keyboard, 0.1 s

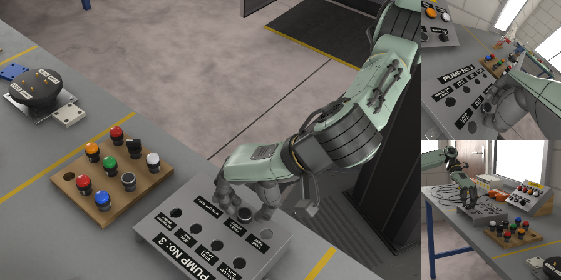R 62 650 463, -1 100 1, -88 -1 48, 32, tips 20 29 148, 30 81 150, 8 80 149, -14 50 71. Camera 723, 0 72 70, 100 0 0

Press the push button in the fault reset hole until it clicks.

> a7 r3 w3 ring 0 0 2
